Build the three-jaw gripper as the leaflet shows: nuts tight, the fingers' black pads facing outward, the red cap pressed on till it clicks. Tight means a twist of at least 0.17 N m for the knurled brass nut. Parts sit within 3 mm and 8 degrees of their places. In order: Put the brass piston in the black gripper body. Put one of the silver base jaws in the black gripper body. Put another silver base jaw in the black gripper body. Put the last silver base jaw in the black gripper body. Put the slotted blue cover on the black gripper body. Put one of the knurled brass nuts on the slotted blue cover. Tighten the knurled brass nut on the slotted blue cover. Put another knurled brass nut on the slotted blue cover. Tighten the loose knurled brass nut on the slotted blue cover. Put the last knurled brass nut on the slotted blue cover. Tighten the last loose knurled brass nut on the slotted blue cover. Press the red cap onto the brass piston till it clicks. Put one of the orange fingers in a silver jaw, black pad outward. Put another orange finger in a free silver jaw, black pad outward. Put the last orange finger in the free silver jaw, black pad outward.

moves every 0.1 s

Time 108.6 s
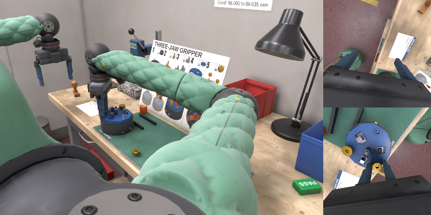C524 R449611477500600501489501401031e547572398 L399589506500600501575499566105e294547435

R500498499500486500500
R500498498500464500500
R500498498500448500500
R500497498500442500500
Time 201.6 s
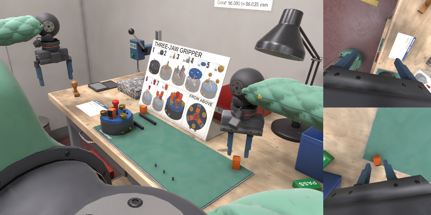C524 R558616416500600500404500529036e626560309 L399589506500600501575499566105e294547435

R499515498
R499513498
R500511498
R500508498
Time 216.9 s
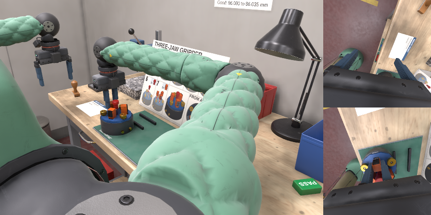C524 R455607485501600500577499563021e549556399 L399589506500600501575499566105e294547435

R500501499
hold
R500499498
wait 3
R500499499500500500515
R500499499500500500509
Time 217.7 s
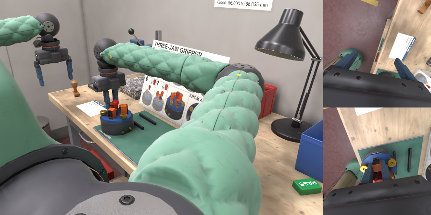C524 R455608485501600500577499563021e549556399 L399589506500600501575499566105e294547435

hold
hold
hold
hold
hold
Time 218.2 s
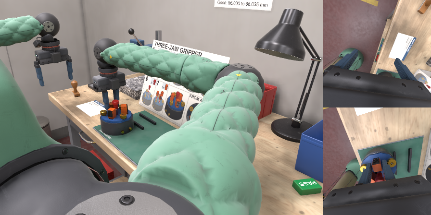C524 R455608485501600500577499563030e549557399 L399589506500600501575499566105e294547435

hold
R500494498
R500487498
R501477498
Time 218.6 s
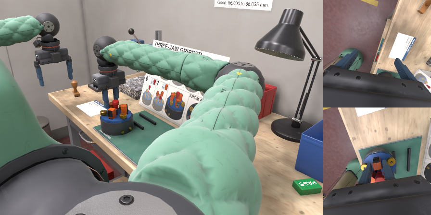C524 R455605485501600500577499563030e549555399 L399589506500600501575499566105e294547435

R501467498
R501459494500500500540
R502455486
R505458477
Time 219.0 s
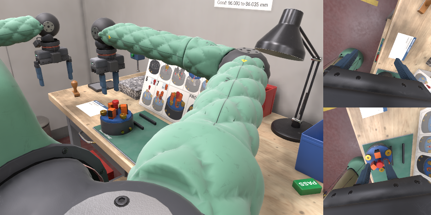C524 R456589482501600500577499563049e550547399 L399589506500600500575499566105e294547435

R506464471
R506471470
R504480475
R502487483
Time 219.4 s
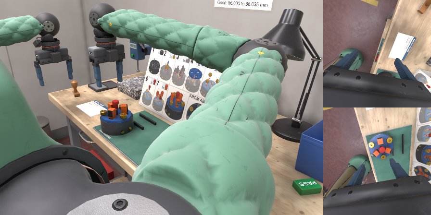C524 R458579471501600501577499563070e557541395 L399589506500600501575499566105e294547435

R501494492
hold
hold
hold
hold
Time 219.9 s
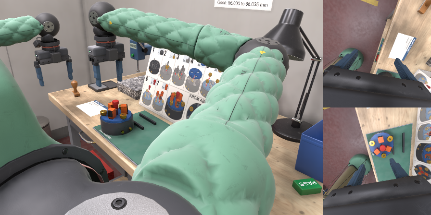C524 R458578471501600500577499563070e558541395 L399589506500600500575499566105e294547435

hold
hold
hold
hold
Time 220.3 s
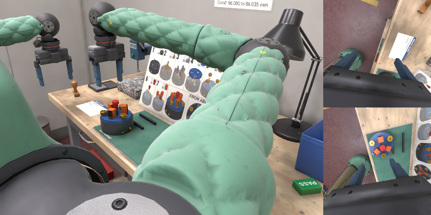C524 R458578471501600500577499563070e558541395 L399589506500600501575499566105e294547435

hold
hold
hold
hold
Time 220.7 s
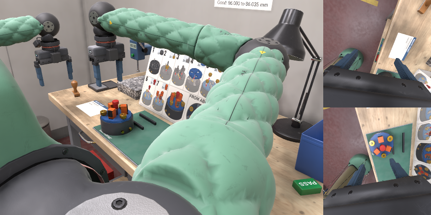C524 R458578471501600500577499563070e558541395 L399589506500600501575499566105e294547435

done
